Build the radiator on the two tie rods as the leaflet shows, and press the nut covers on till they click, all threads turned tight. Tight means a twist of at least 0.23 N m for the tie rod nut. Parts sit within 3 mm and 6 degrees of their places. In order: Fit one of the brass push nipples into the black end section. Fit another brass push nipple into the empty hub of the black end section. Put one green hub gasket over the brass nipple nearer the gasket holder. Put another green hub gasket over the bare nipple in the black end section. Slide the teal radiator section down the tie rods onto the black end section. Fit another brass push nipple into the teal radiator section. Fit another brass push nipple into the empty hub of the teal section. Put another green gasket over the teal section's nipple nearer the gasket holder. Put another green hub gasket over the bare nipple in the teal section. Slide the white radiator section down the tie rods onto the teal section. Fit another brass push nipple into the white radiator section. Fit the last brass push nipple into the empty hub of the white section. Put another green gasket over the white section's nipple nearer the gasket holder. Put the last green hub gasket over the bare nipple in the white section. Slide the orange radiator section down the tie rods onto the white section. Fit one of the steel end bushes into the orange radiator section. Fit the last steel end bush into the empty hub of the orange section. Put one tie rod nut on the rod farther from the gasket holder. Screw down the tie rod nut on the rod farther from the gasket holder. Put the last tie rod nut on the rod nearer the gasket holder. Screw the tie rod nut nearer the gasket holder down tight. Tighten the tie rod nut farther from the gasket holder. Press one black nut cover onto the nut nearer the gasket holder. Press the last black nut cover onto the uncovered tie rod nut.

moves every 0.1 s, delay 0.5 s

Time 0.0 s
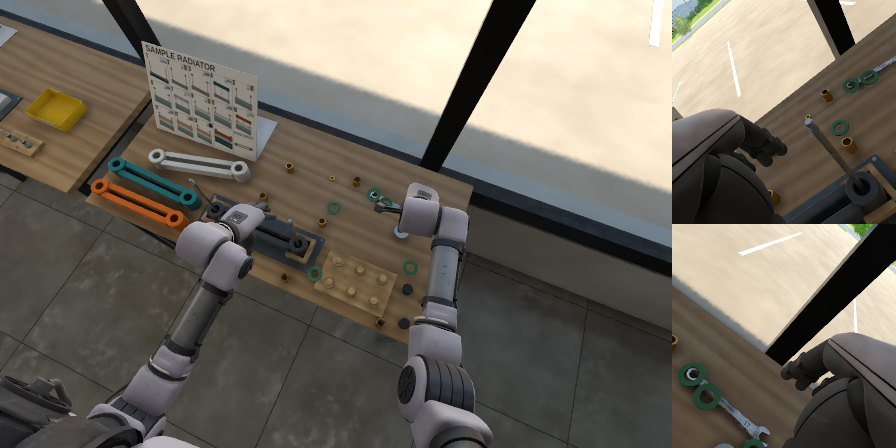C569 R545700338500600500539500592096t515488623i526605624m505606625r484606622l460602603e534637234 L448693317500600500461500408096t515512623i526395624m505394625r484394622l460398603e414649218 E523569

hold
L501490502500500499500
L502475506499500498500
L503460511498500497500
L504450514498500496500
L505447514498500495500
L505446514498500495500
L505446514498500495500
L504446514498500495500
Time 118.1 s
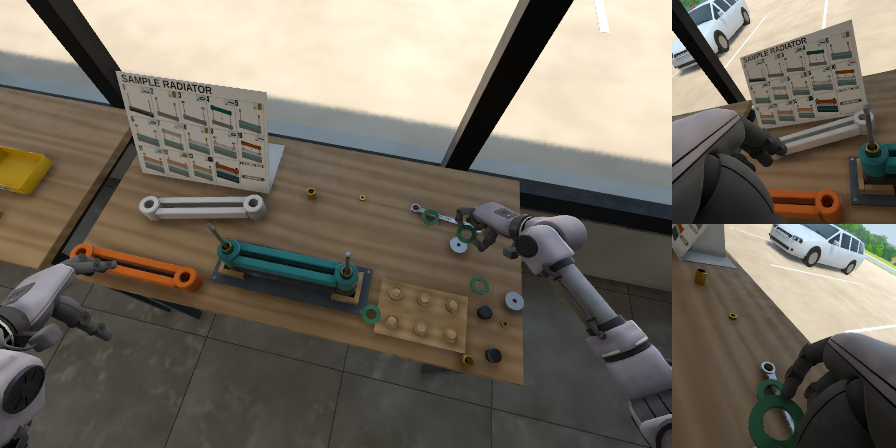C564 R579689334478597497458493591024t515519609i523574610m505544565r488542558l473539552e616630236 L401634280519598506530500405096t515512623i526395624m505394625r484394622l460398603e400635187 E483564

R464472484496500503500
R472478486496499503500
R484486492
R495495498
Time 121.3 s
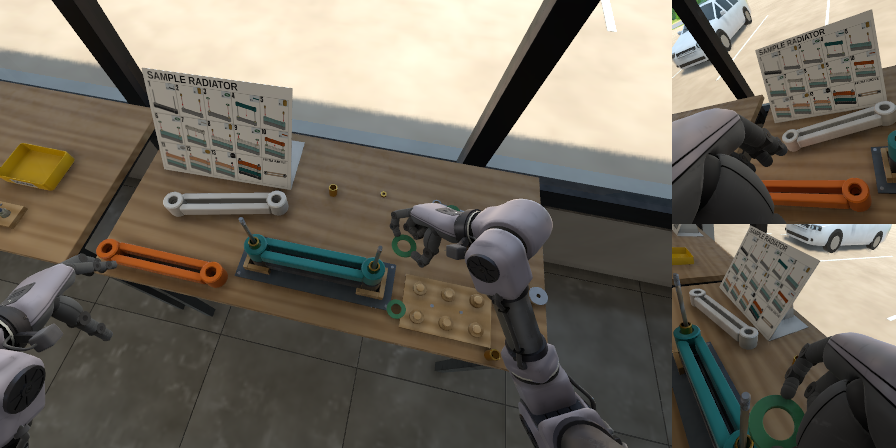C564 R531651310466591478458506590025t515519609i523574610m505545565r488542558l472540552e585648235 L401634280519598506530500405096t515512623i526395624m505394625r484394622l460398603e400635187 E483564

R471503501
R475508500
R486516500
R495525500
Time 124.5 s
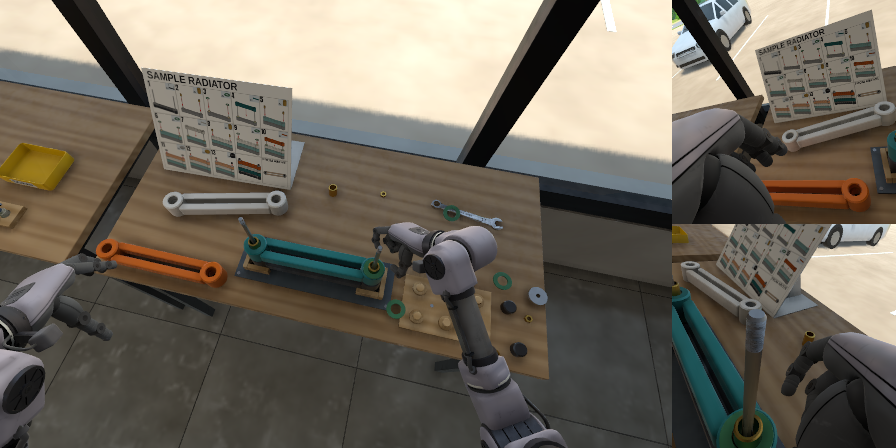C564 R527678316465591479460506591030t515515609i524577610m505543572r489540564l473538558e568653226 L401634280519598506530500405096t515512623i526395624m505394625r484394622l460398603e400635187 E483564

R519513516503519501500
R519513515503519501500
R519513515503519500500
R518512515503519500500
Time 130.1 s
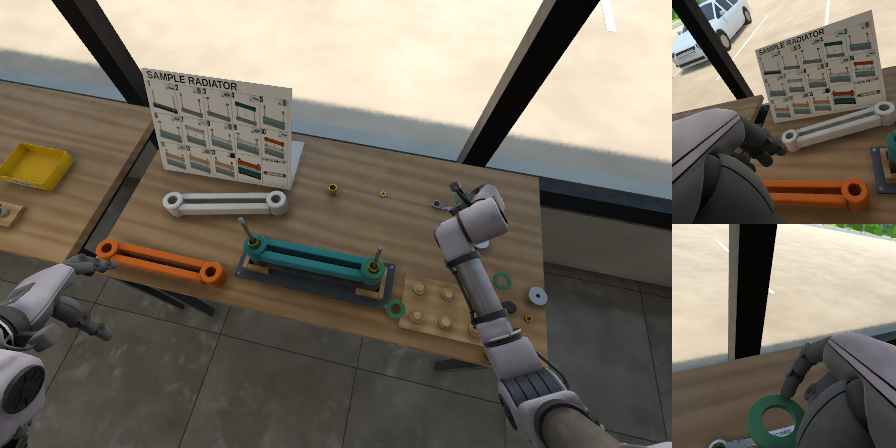C564 R579680353479591536583498555026t515519608i523575610m505545563r488542556l472539551e577649242 L401634280519598506530500405096t515512623i526395624m505394625r484394622l460398603e400635187 E483564

R494462488498481502500
R494464489498482502500
R495468490498484501500
R496475493498488501500
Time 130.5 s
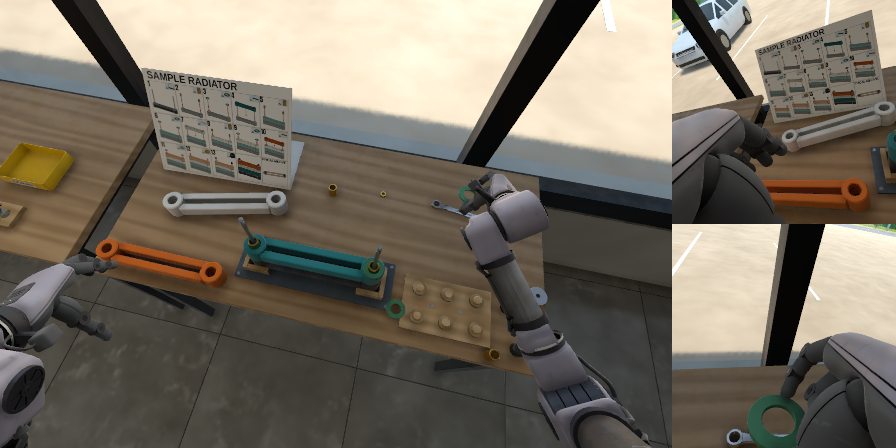C564 R576665347469591526565501576026t515519608i523575610m505545563r488543555l472540551e591645239 L401634280519598506530500405096t515512623i526395624m505394625r484394622l460398603e400635187 E483564

R498485496498493501500
hold
hold
hold
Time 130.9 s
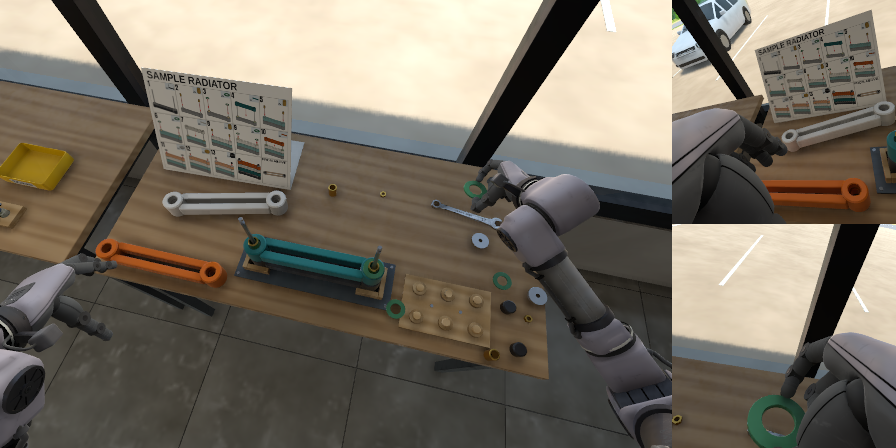C564 R572650342462592514542504590026t515519608i523575610m505545563r488543555l472540551e612633241 L401634280519598506530500405096t515512623i526395624m505394625r484394622l460398603e400635187 E483564

hold
hold
R500500500 B500501499
B501505498
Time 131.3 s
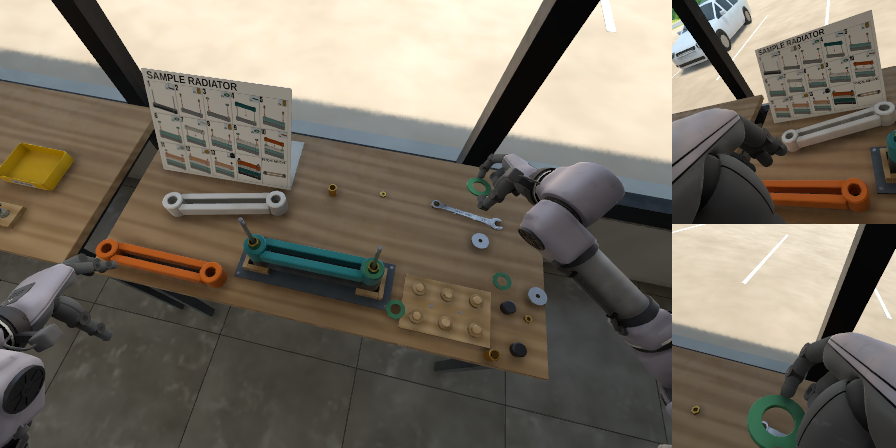C564 R571644340461592508534506594026t515519608i523575610m505545563r488543555l472540551e623621243 L401634280519598506530500405096t515512623i526395624m505394625r484394622l460398603e400635187 E483564

B502512495
B504519493
B505525490
B506531487
B507537484
B509542482
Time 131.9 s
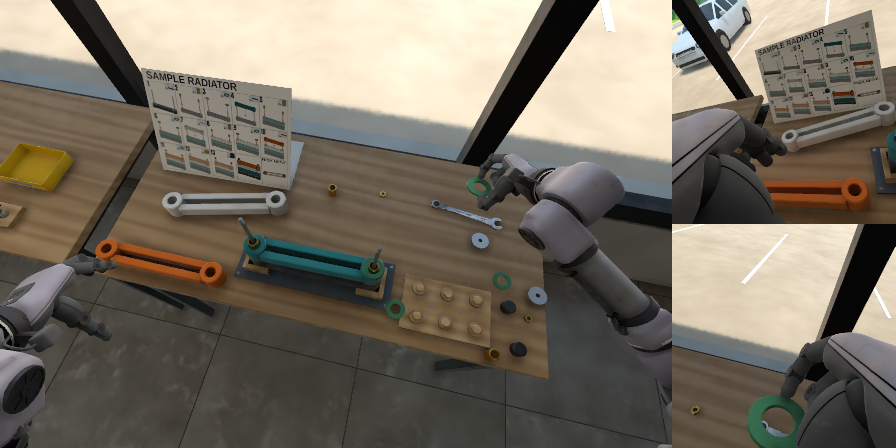C564 R572644340461592509534506594026t515519608i523575610m505545563r488543555l472540551e623621243 L401634280519598506530500405096t515512623i526395624m505394625r484394622l460398603e400635187 E483564

Rt502507500i499492497 B510547481
B511552479
B512558476
B512561475
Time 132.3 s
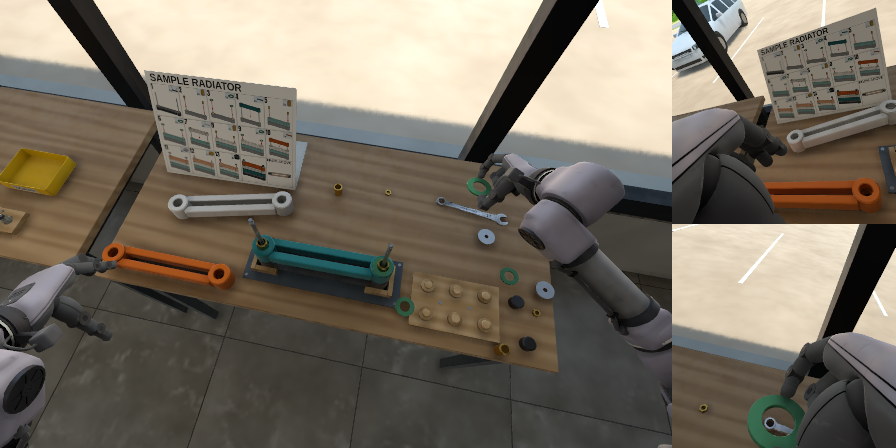C564 R572644340461592509534506594026t515519608i523575610m505545563r488543555l472540551e623621243 L401634280519598506530500405096t515512623i526395624m505394625r484394622l460398603e400635187 E483564

B513564473
B514568472
B515570471
B516572470
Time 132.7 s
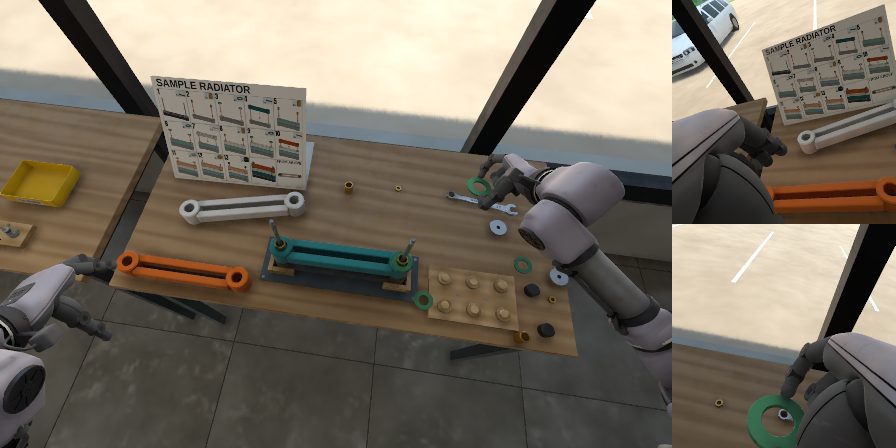C564 R572644340461592509534506594026t515518609i523575610m505545563r488543555l472540551e623621243 L401634280519598506530500405096t515512623i526395624m505394625r484394622l460398603e400635187 E483564

B516574469
B516575469
B516575469
B517576468
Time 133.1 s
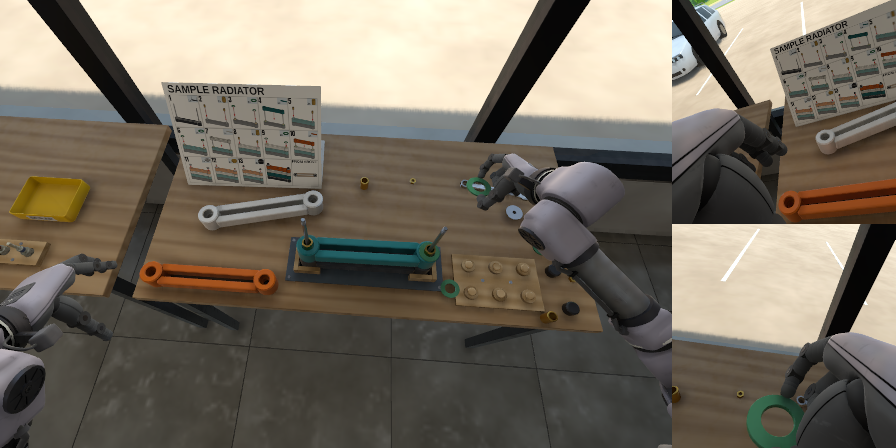C564 R571644340460591509534506594026t516518609i523575610m505545563r488543555l472540551e623621243 L401634280519598506530500405096t515512623i526395624m505394625r484394622l460398603e400635187 E483564

B516574469
B516573470
B515571470
B514568472
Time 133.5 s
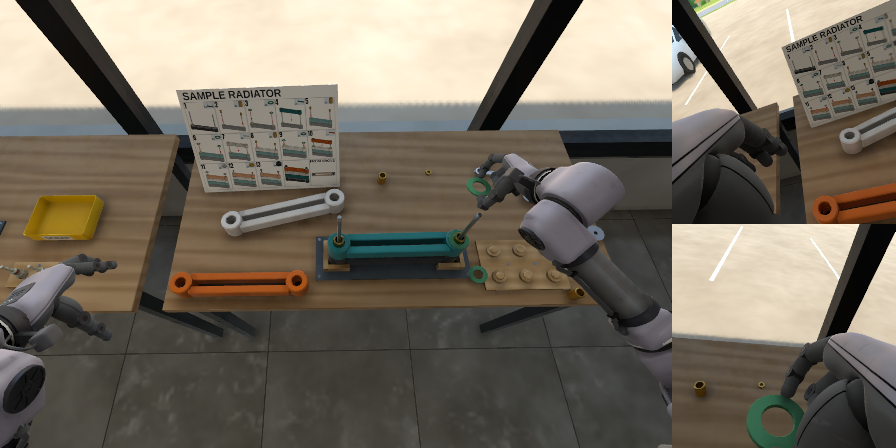C564 R571644340460591509534506594026t516518609i523575610m505545563r488543555l472540551e623621243 L401634280519598506530500405096t515512623i526395624m505394625r484394622l460398603e400635187 E483564

B514567472
B513564474
B513560475
B512555477
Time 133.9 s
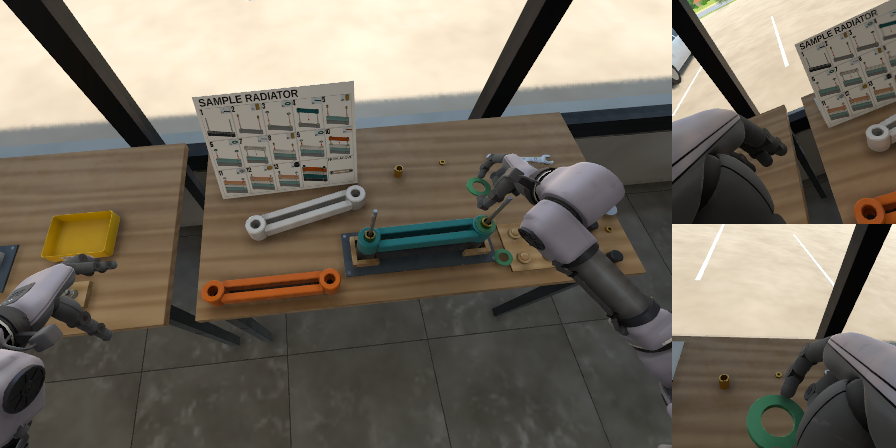C564 R571644340460591509534506594026t516518609i523575610m505545563r488543555l472540551e620621241 L401634280519598506530500405096t515512623i526395624m505394625r484394622l460398603e396635188 E483564

B510549480
B509545481
B508539484
B507533486
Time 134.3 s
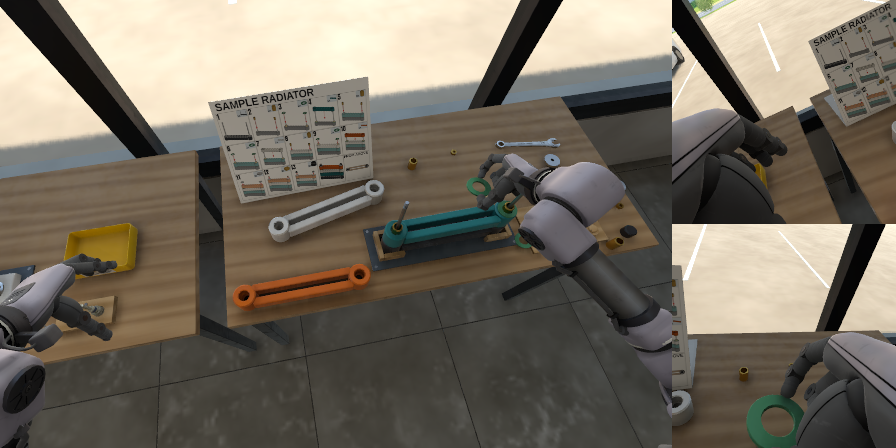C564 R571644340460591509534506594026t516518609i523575610m505545563r488543555l472540551e623621243 L401634280519598506530500405096t515512623i526395624m505394625r484394622l460398603e400635187 E483564

B505528488
B504522491
B503515494
B502509497
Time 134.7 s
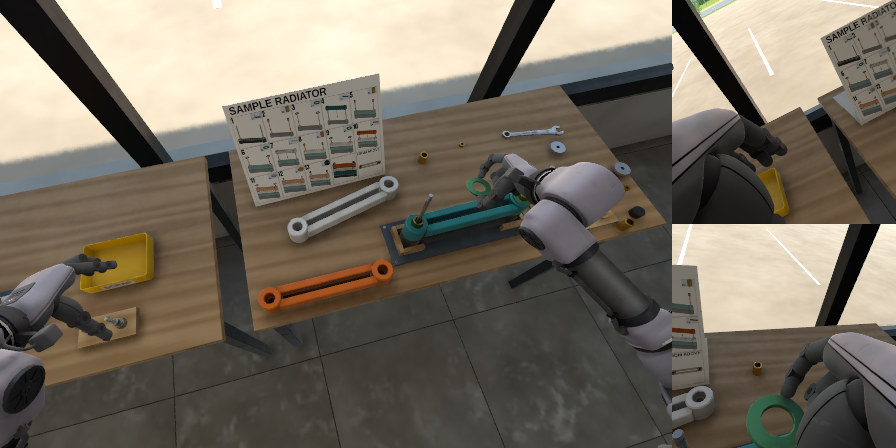C564 R571644340460591509535506594026t516518609i523575610m505545563r488543555l472540551e621621242 L401634280519598506530500405096t515512623i526395624m505394625r484394622l460398603e398635188 E483564

hold
hold
hold
hold
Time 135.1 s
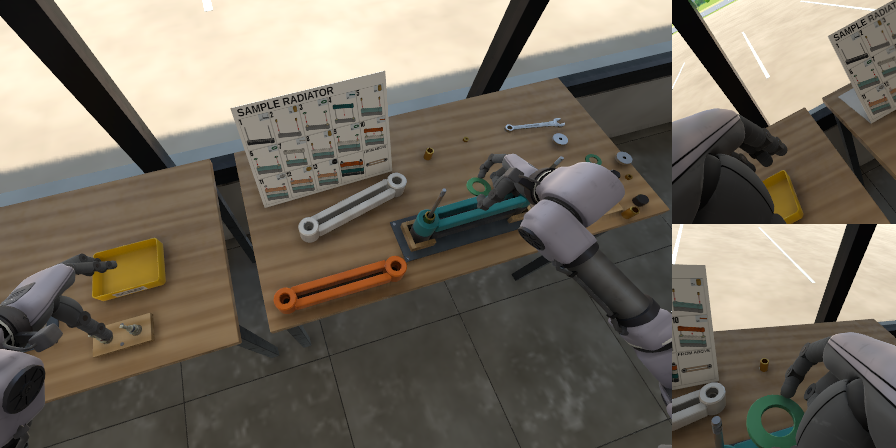C564 R571644340461591509535506594026t516518609i523575610m505545563r488543555l472540551e622621243 L401634280519598506530500405096t515512623i526395624m505394625r484394622l460398603e400635187 E483564

hold
R495506497
R490513495
R487516494
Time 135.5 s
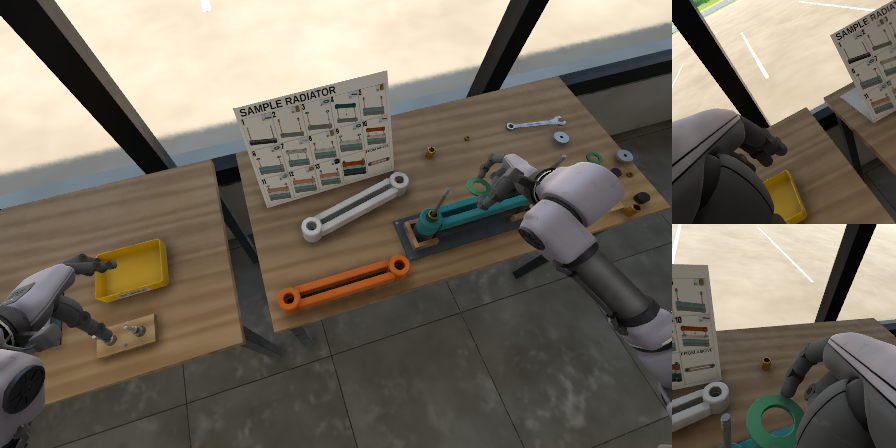C564 R572644340461592509535506594026t516518609i523575610m505545563r488543555l472540551e623621243 L401634280519598506530500405096t515512623i526395624m505394625r484394622l460398603e400635187 E483564

R490514495
R495508497
R498503499
hold
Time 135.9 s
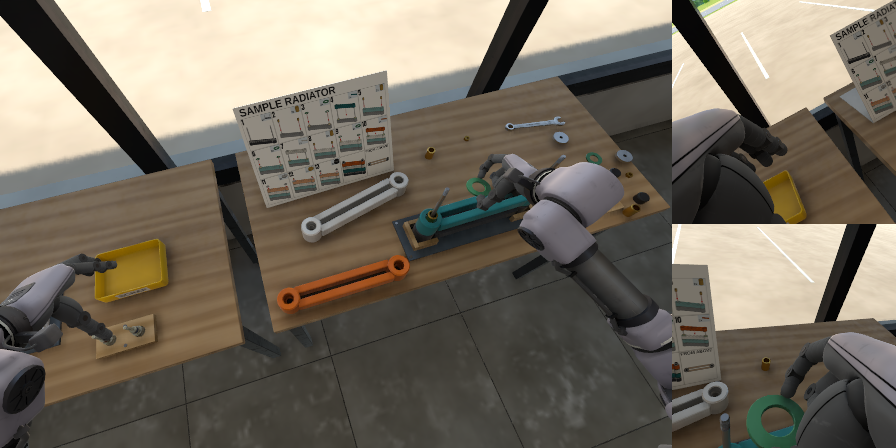C564 R571645340461592509534506594026t516518609i523575610m505545563r488543555l472540551e621623242 L401634280519598506530500405096t515512623i526395624m505394625r484394622l460398603e400635187 E483564

hold
R493501509
R485502517
R480505520
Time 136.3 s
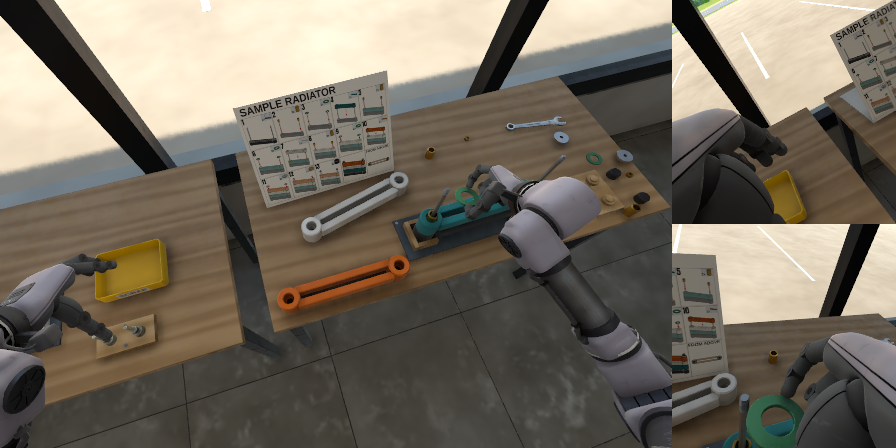C564 R567651337461592509534506594026t516518609i523575610m505545563r488543555l472540551e612633239 L401634280519598506530500405096t515512623i526395624m505394625r484394622l460398603e400635187 E483564

R484510516
R491518509
R497527503
R500538500
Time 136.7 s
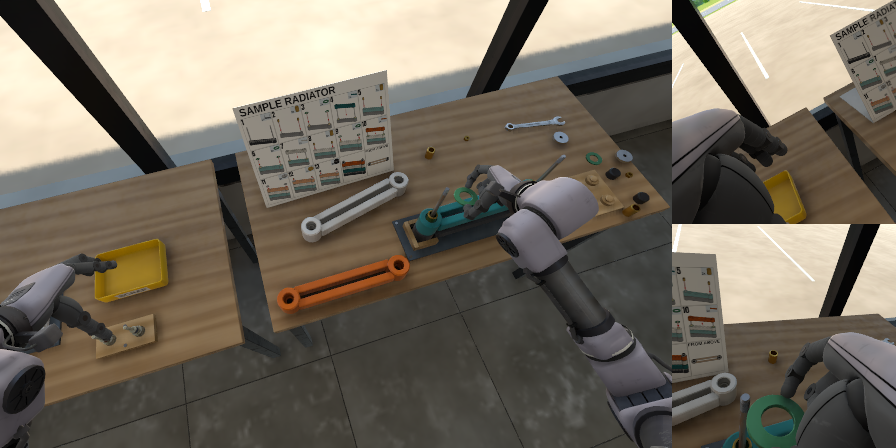C564 R566651339461592509535506594026t516518609i523575610m505545563r488543555l472540551e609635241 L401634280519598506530500405096t515512623i526395624m505394625r484394622l460398603e400635187 E483564

R501547499
R500551499
R500548499
R500536499
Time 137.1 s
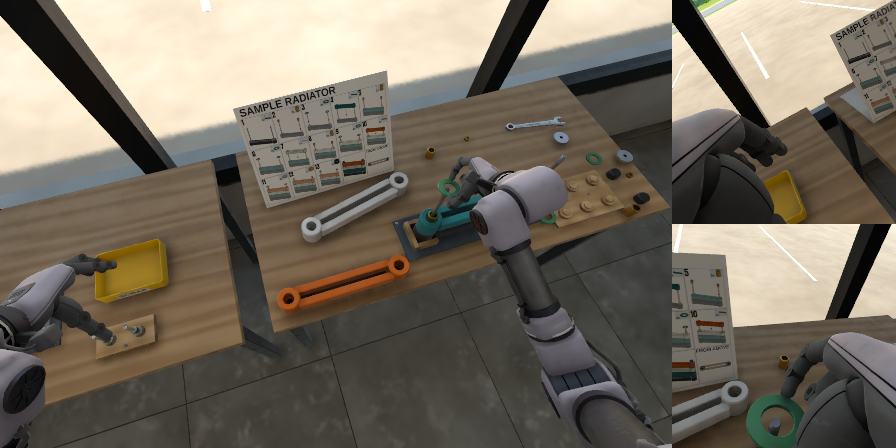C564 R560655345460591508534506594026t516518609i523575610m505545563r488543555l472540551e592643245 L401634280519598506530500405096t515512623i526395624m505394625r484394622l460398603e400635187 E483564

R500524499
R500515500
R500512501
R500511501
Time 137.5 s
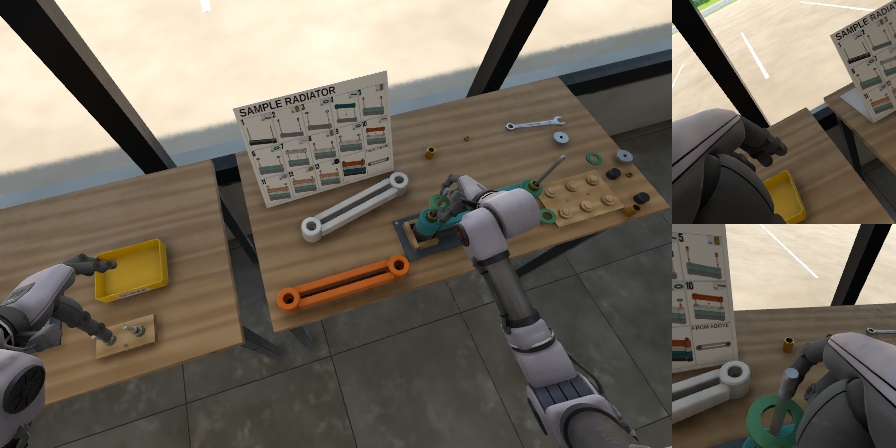C564 R560673345460591508534507594026t516518609i523575610m505545563r488543555l472540551e587647239 L401634280519598506530500405096t515512623i526395624m505394625r484394622l460398603e400635187 E483564

R500511501
R500507500
hold
hold
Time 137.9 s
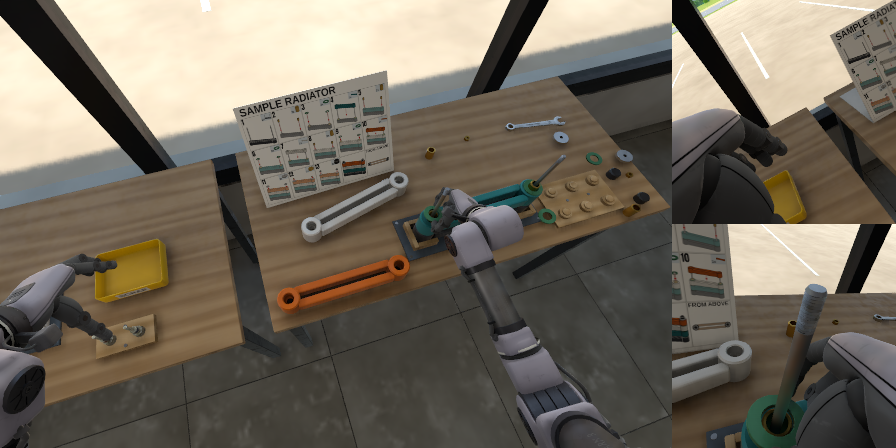C564 R560685345460591508534506594026t516518609i523575610m505545563r488543555l472540551e584648237 L401634280519598506530500405096t515512623i526395624m505394625r484394622l460398603e400635187 E483564

R500500500t500504499i500496499
Rt500501500i500500501
R500499500t500499500i500501500
hold
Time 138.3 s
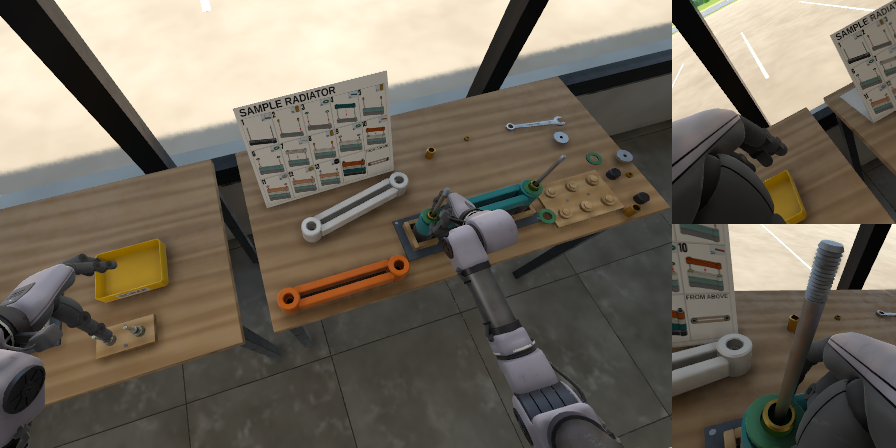C564 R560689345461591509534506594026t516518609i523575610m505545563r488543555l472540551e582649237 L401634280519598506530500405096t515512623i526395624m505394625r484394622l460398603e400635187 E483564

R500499500t500499500i500501500
R500497500t500498500i500502500
R501493500
R503488499m500499504r500499503l500499503
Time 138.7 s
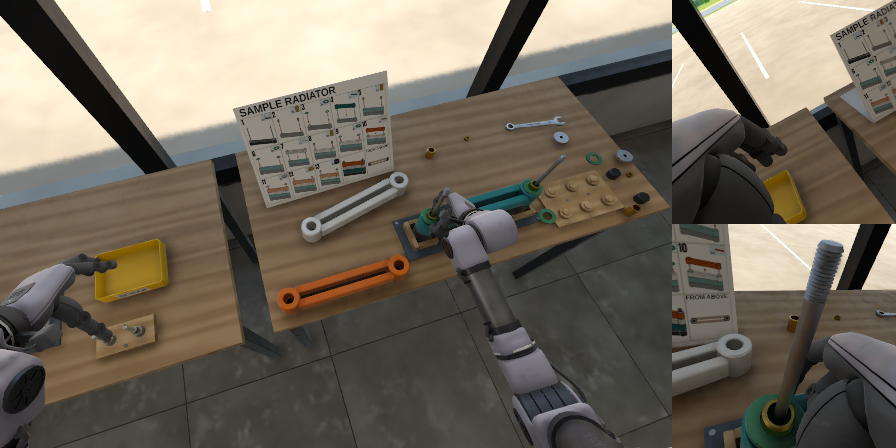C564 R560689345461592509534506594027t515518609i523575610m505545563r488543555l472540551e582649237 L401634280519598506530500405096t515512623i526395624m505394625r484394622l460398603e400635187 E483564

R512481498m500500506r500499505l501498505
R521475496m500500506r500499506l501498506
R527477495m500500506r500499506
R524483495t500500499m500499505r500499505l500499503
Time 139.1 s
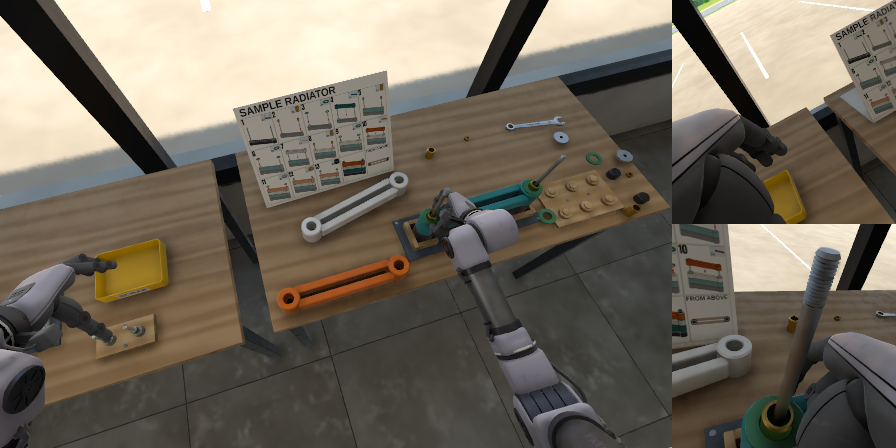C564 R560687345461591509535506594030t515516609i524577610m505545563r488543555l472540551e583648237 L401634280519598506530500405096t515512623i526395624m505394625r484394622l460398603e400635187 E483564

R514491497
Rm500500502
Rr500500501l500500501
hold
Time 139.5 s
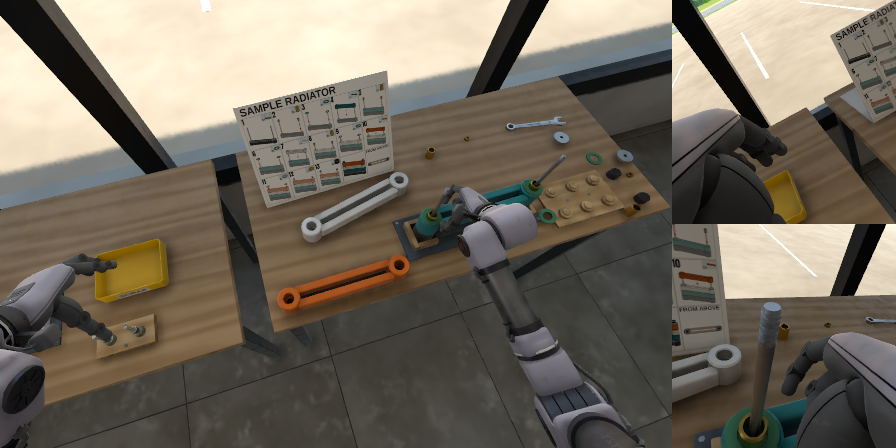C564 R566679344461592509535506594030t515515609i524578610m505544569r488541561l473538557e590646236 L401634280519598506530500405096t515512623i526395624m505394625r484394622l460398603e400635187 E483564

hold
Rt500498504i500503505m500500504
Rt500492512i501512513m500505523
Rt500482515i502521514m500525542
